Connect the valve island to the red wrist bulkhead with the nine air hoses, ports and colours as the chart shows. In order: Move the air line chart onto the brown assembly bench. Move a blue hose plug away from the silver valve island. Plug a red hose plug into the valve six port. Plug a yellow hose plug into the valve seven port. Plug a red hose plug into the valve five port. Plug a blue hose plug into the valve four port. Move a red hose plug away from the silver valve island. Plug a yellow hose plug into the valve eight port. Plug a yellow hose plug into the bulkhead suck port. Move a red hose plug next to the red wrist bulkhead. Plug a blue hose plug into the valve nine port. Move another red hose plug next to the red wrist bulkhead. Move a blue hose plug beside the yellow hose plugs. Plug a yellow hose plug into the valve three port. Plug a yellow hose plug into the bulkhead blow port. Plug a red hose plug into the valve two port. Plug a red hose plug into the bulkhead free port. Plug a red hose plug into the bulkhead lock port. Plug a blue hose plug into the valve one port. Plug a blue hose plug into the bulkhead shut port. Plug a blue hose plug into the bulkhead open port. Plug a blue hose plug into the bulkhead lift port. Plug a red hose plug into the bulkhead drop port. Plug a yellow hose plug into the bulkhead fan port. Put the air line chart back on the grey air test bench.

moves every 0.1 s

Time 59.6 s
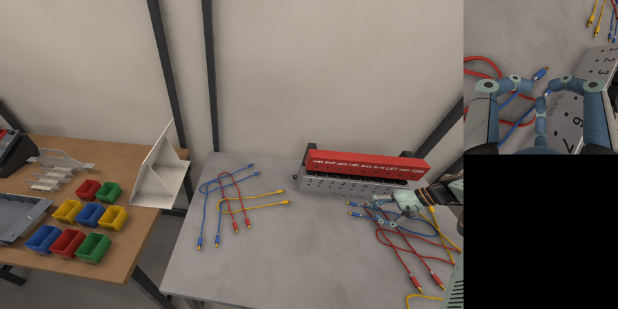C542 R632662348440578519488468594027t500478632i519511633m481511632e611574286

R479514508500503500500
R479516508500504500500
R483521506
R489523504500502500500
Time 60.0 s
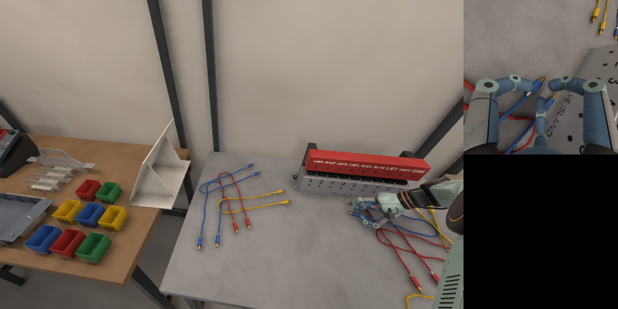C542 R623670352441578521492469595027t500478632i519511633m481511632e608574288

R494518502
R497512501
hold
Rt500499501
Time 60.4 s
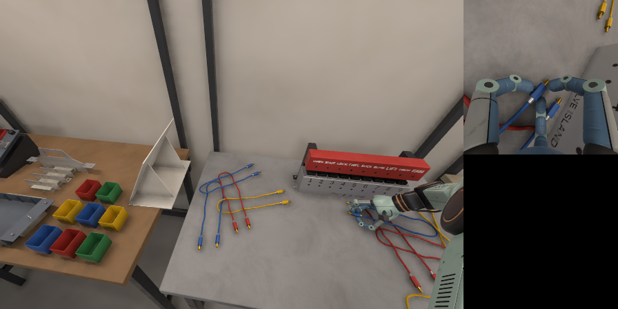C542 R622674353441578522494469595027t500479631i519511633m481511632e608576290

hold
Rt500498502
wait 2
R502502499t500504501i496498500m504497500
R504500498t500505501
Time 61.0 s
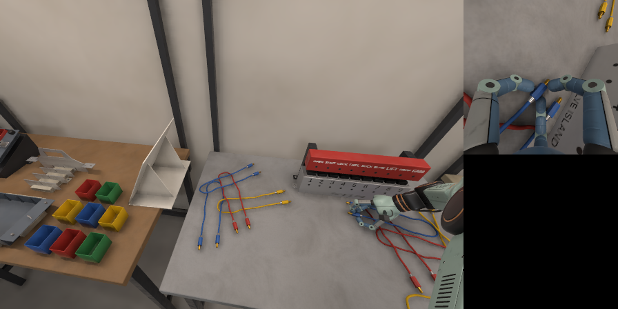C542 R622674352442578521494469595023t500481632i517510633m483510632e608576289

R503501499i496498500
R501503500t500502499i496497498m504498498
R500503500t500507495i490494493m510494493
Rt500511492i485491488m516490488
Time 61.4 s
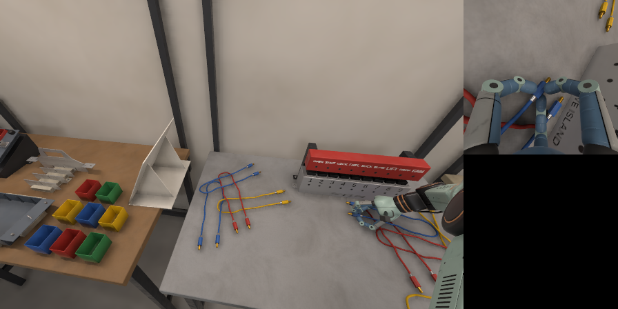C542 R623675352441578522494469595014t500485631i512507630m487509631e608576289

R500500501i487493490m514491489
R501496500t500508495i491495495m512492491
R500492500t500507495i497498501m510492492
R500489500t500504497i504502506m506495495
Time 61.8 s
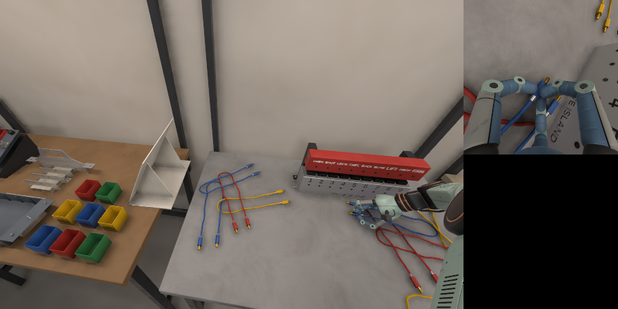C542 R623672352441578522494469595010t500485632i507504626m487508632e608575289

R500487500t500503498i506503507m504495496
R500486500t500502498i506504506m503496496
R500490500m502496497
Rt500502499i501501500m501496498
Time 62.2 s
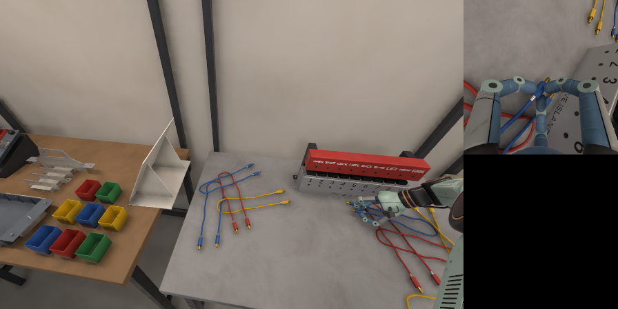C542 R623668352441578522494468595015t500484632i513507632m487508631e607571288

hold
Rt500502498i498499498m502496498
Ri498498498m503496497
R498500500t500503497
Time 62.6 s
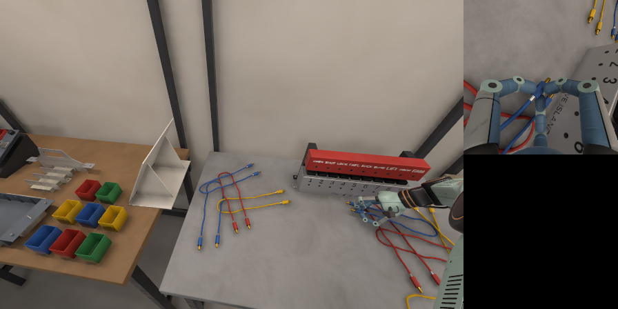C542 R623668352441578522494469595014t500484631i512507630m486508631e607572288

R489499498500499500500t500507496i495496496m508494494
R477497496500497500500t500509495i492495495m511492492
R462495493500495500500t500509495i492495495
R452495489500494501500t500510495i493496497m512491491
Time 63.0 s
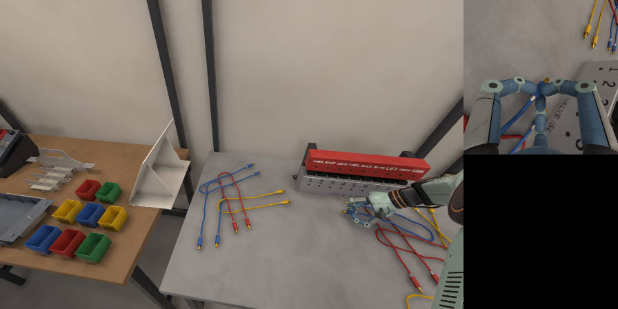C542 R610666349440578519489468594011t500484631i509504628m486508631e602565288

R448495486500493502500t500511494m513491490
R448497484499491502500t500511493m514490489
R450499483499490501500
R449499481500490501500t500510493i495497498m513490489
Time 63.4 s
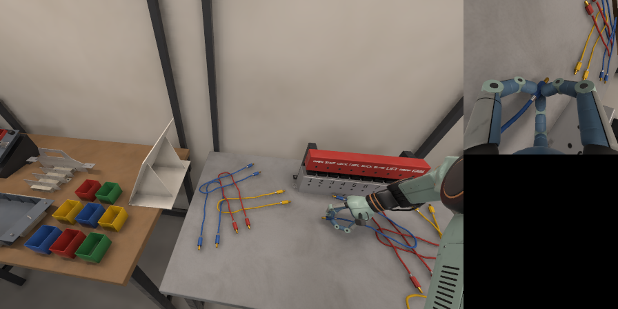C542 R587665342437577511477468592011t500485632i508504628m486508632e592555289

R450499481500490502500t500509494i497498499m511490490
R449500480500489502500t500508494i498499500m510491491
R450500481499489502500t500507495i499499501m509491492
R450500481499489502500i500500501
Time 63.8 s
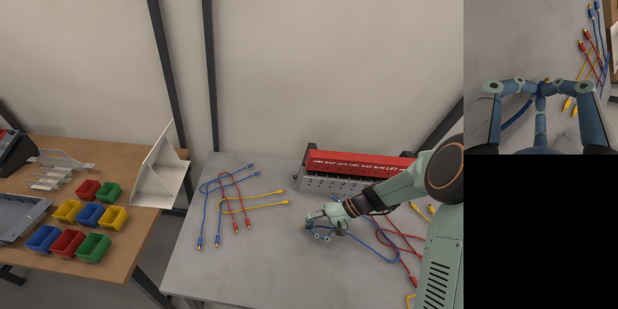C542 R564665333434575500464467587011t500485632i508504629m486508632e581548290

R451500481500490502500m508491492
R451500480500490502500t500506495i501501502
R449499480500490502500t500505496i503502503m506492494
R449500480500491502500t500506495i502501502m507492493
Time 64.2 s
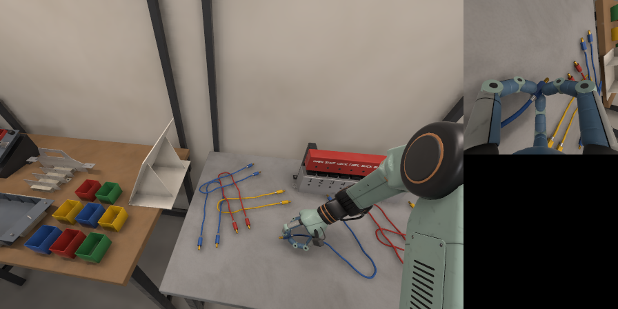C542 R541665325433573491452466581012t500484632i510505630m486507632e570544291

R451500481499492502500
R454500482499494501500t500508495i497498499m509491492
R463500485500496501500t500509494i495497497m510490491
R473499489500497501500
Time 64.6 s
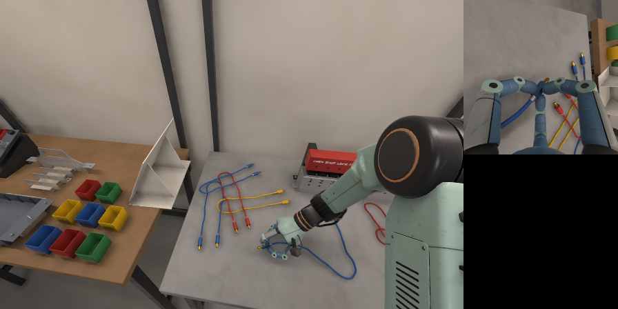C542 R525665318433572485446466577013t500485632i510506631m486507632e560542291

R486499494t500508495i497498499m509491492
Rt500506496i500500501m507492493
Ri501500501
Rt500507496
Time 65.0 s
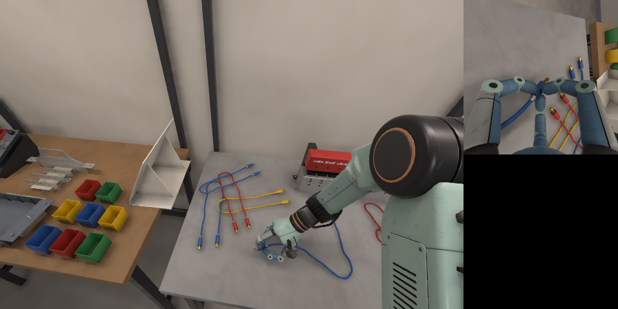C542 R521665316432572484445466576012t500484632i510505631m486507632e558541291

hold
hold
R489500495
R476500488
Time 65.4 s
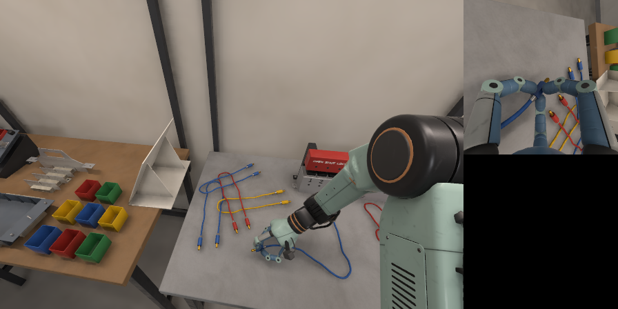C542 R517665315432572484445466576013t500485632i511505631m486507632e556541291

R462500481501501499500
R452499476501502499500
R448499474500502499500t500507495i499499499m508492493
R447499475500503499500t500508495i497498498m509491492
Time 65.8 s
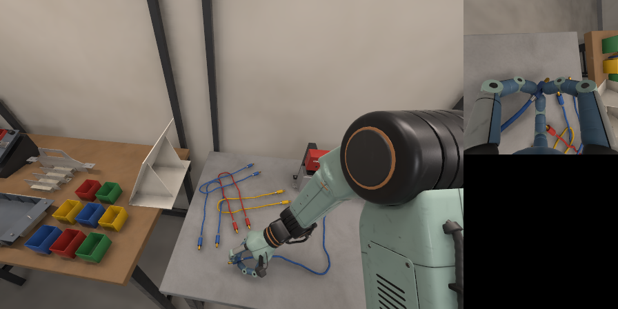C542 R497665305433573486447466578013t500485632i511505631m486507631e545537288

R445499477500503500500t500509494i496498497m510490491
R444500480500503500500i495497497m511490490
R442501487501503499500
R444503494i496498498m511489490
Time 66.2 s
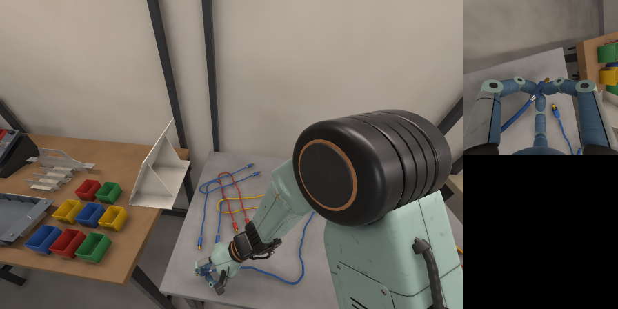C542 R472666298434575490450467580012t500485632i510505630m486507631e529536283

R450508498500502500500
R460514501
R477516502
R493515502
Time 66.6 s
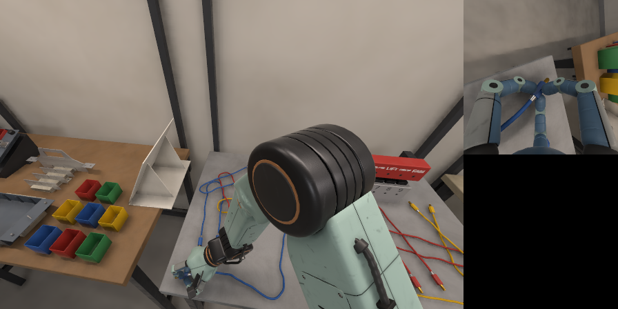C542 R458671298434575490451467580012t500485632i510505630m486507631e517542284

R500509501t500508495i499500500m509491492
Rt500506496i501501502m507492494
Rt500507496m508492493
hold
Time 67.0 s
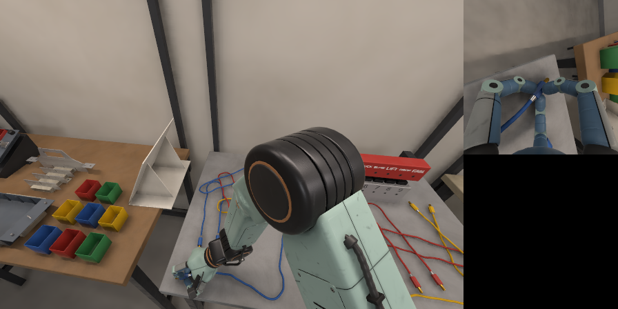C542 R458673298434574491451467580013t500485632i510505631m486507632e516543286

Rt500505497m506494495
Rt500502499i500500499m502498499
Rt500499500i500500499m499500500
Rt500497500i502501499m497501500
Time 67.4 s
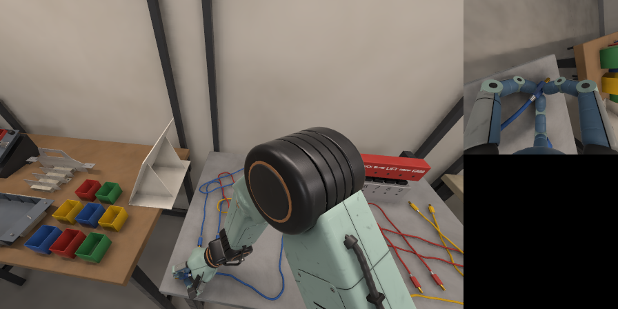C542 R458673298434574491451467580015t500483632i511506630m485508632e516543286

Rt500495500i504502500m496502500
Rt500493500i508505501m494503500
Rt500495500m496503500
Ri505503501
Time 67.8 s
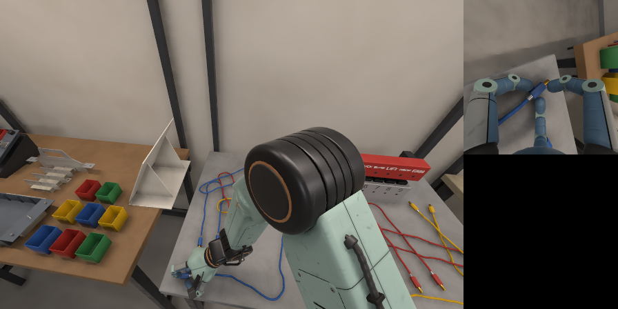C542 R458673298434574491451467580028t500477632i518510631m480511632e516543286

Ri503502501
hold
Ri501501501m500500501
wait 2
R500497500
R500492500
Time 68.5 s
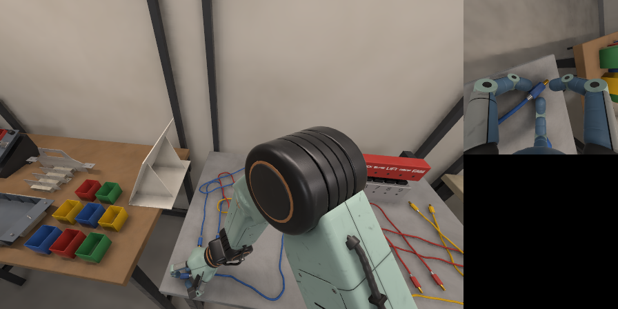C542 R458672298434574491451467581031t500476632i520512632m480512633e516543286

R500483500
R500475500
R500470500
R500470500
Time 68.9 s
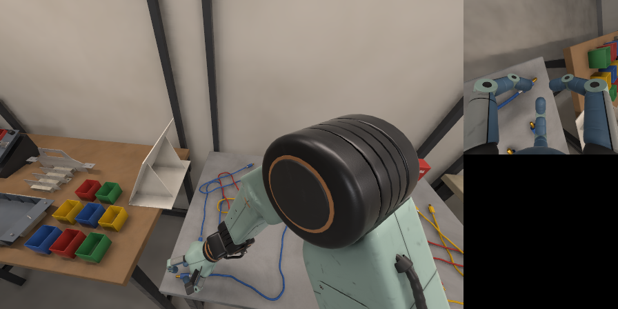C542 R458661298434575491451466580031t500476632i520512632m480512633e520536279

R500481500
hold
hold
hold
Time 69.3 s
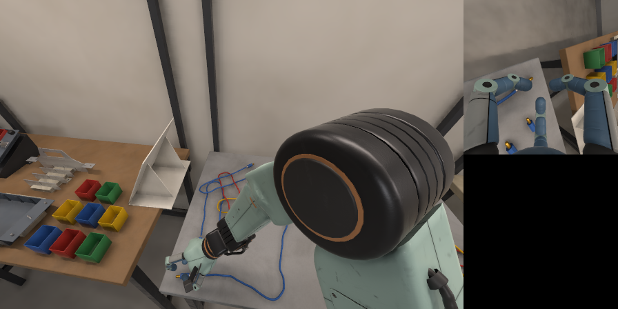C542 R458658298434575490451467580031t500476632i520512632m480512633e522532276

hold
R512499501500500499500m501500499
R526498501499501498500t500503499i497498498m504498498
R541498502497502497500t500500501i499500500m501500499
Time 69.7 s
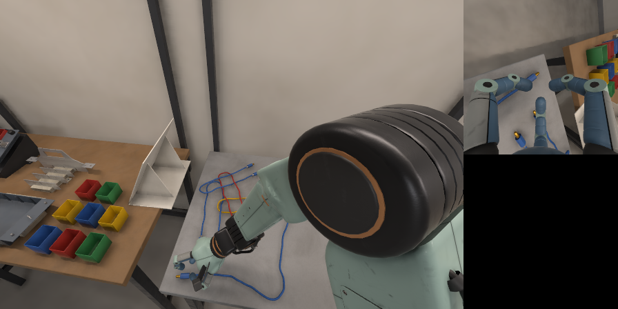C542 R466657299435576490451469581028t500478632i519511632m481511632e525531276

R552498503495502495500t500502500i497498499m503498499
R556498503494503494500t500504498i494497497m506497497
R556498503494503493500t500501500i501500501m499500501
R557498503494503492500t500499501
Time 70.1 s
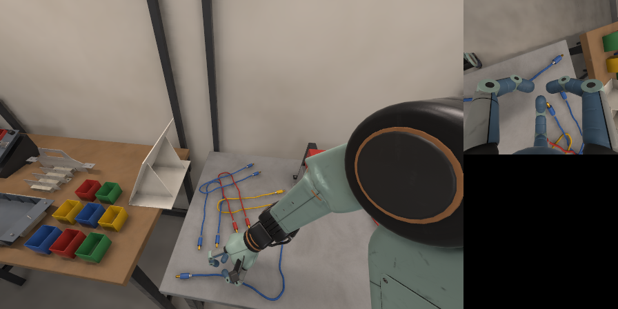C542 R490656300441580486453480586023t500480631i516509631m484509631e537528275

R557498503494503491500
R558498503493503491500
R557498503492503491500
R558498503492504490500
